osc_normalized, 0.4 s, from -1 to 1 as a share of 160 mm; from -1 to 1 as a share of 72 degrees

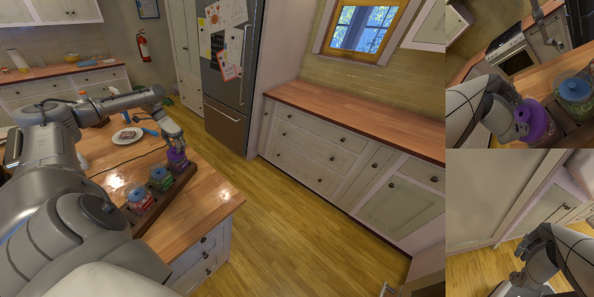R -19 -318 472, 0 0 -100, -93 -37 0, 30, tips 15 28 134, 25 74 135, 6 74 135, -11 74 131. L 495 585 1083, 1 0 -100, -9 100 0, 30, tips 15 -28 134, 25 -76 135, 6 -74 135, -11 -47 60. Base. Head 35 40. Camera 122 52 1599, 63 44 -65, 57 -82 0

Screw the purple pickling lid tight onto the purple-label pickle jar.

[0.000, 0.000, 0.000, 0.000, 0.000, 0.000, 0.43, 0.000, 0.000, 0.000, 0.000, 0.000, 0.000, 0.000, 0.000, 0.000, 0.000, 0.000, 0.000, 0.004, -0.009, 0.005, -0.006, 0.001, -0.325, 0.70, 0.000, 0.000, 0.000, 0.000, 0.000, 0.000, 0.000, 0.000, 0.000, 0.000, 0.000, 0.000, 0.000, 0.000, 0.000, 0.000, 0.000]
